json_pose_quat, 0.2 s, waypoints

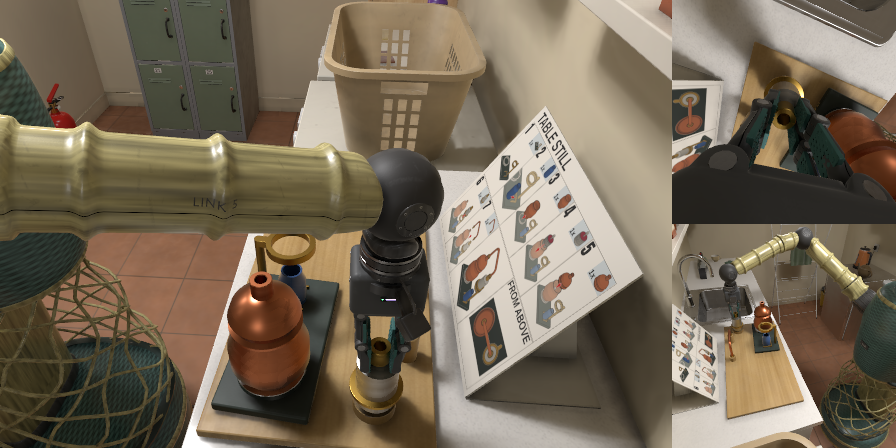R 825 -365 146, 0 1 -100, -100 -6 0, 23. Camera 798 -752 647, -6 78 -63, 100 8 1
{"arm": {"position": [0.825, -0.365, 0.146], "rotation": [0.000, -0.727, 0.686, 0.004], "gripper": 0.023}}

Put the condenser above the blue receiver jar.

{"arm": {"position": [0.820, -0.359, 0.181], "rotation": [0.003, -0.729, 0.684, 0.001], "gripper": 0.000}}
